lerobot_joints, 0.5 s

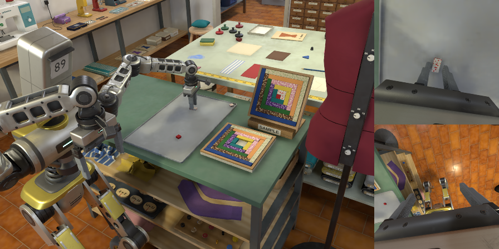R joints 150 17 -119 79 -35 98 -130, 394 -85 369, 0 0 -100, 0 -100 0, 110. L joints 71 118 -92 72 105 -75 -38, 109 716 36, 0 0 -100, 18 -98 0, 29. Torso joints 321. Base. Camera 1002 -487 927, -51 65 -56, 82 57 -8
{"right_j1.pos": 149.9, "right_j2.pos": 17.4, "right_j3.pos": -119.3, "right_j4.pos": 78.5, "right_j5.pos": -34.7, "right_j6.pos": 98.3, "right_j7.pos": -130.2, "right_grip.pos": 100, "left_j1.pos": 70.7, "left_j2.pos": 117.6, "left_j3.pos": -91.8, "left_j4.pos": 71.5, "left_j5.pos": 105.0, "left_j6.pos": -75.2, "left_j7.pos": -38.0, "left_grip.pos": 27, "t1.pos": 321.0, "forward.pos": 0.0, "left.pos": 0.0, "turn_left.pos": 0.0}

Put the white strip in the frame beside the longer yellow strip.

{"right_j1.pos": 149.9, "right_j2.pos": 17.3, "right_j3.pos": -119.3, "right_j4.pos": 78.5, "right_j5.pos": -34.7, "right_j6.pos": 98.3, "right_j7.pos": -130.1, "right_grip.pos": 100, "left_j1.pos": 71.3, "left_j2.pos": 116.8, "left_j3.pos": -94.5, "left_j4.pos": 71.0, "left_j5.pos": 105.5, "left_j6.pos": -73.0, "left_j7.pos": -38.2, "left_grip.pos": 27, "t1.pos": 321.0, "forward.pos": -0.1, "left.pos": 0.0, "turn_left.pos": 0.0}
